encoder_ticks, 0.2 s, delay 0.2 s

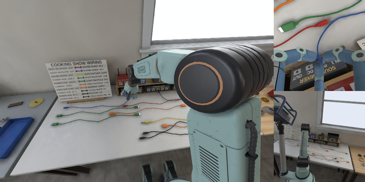R joints -18 18 96 4 40 -28, 516 193 96, 22 18 -96, 71 64 29, 13, tips 0 -15 133, 13 7 133, -13 7 133. Torso joints 164. Base. Head -8 45. Camera 61 199 596, 70 -10 -71, -14 -99 0
1846,2252,3139,2099,2504,1731,13,0,-15,133,13,7,133,-13,7,133,164,0,0,2048,1957,2561

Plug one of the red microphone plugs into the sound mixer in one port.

1865,2263,3131,2198,2542,1457,13,0,-15,133,13,8,133,-13,7,133,164,0,0,2048,1957,2562
